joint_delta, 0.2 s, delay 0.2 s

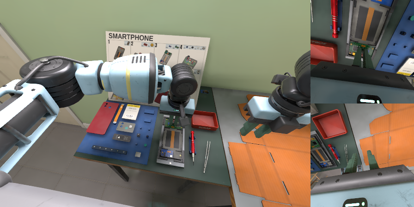R joints 149 55 -111 123 -78 82 66, 436 -242 118, 0 0 -100, -1 -100 0, 30. L joints 121 9 -94 89 87 -86 79, 497 -20 27, 0 0 -100, 2 100 0, 7. Torso joints 306. Base. Head 9 49. Camera 222 12 441, 65 10 -75, 15 -99 0

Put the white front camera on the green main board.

L499500499500499501500505 B500500500
